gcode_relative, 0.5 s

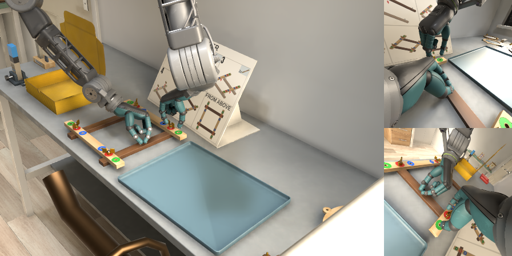R 152 -93 861, 0 0 -100, -45 89 0, 22, tips 15 21 124, 15 73 125, 7 44 74, -10 40 66. L 43 -89 824, -11 -62 -78, -98 18 -1, 0, tips 19 -39 122, 17 -54 122, 7 -44 73, -10 -41 65. Base. Camera -464 -1223 1599, 45 74 -51, 85 -52 0

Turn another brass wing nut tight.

T1 G91 G1 X21.4 Y15.3 Z-4.9 A0.0 B0.0 C0.0 S22.1
T2 G91 G1 X0.0 Y0.0 Z0.0 A0.0 B0.0 C0.0 S7.0
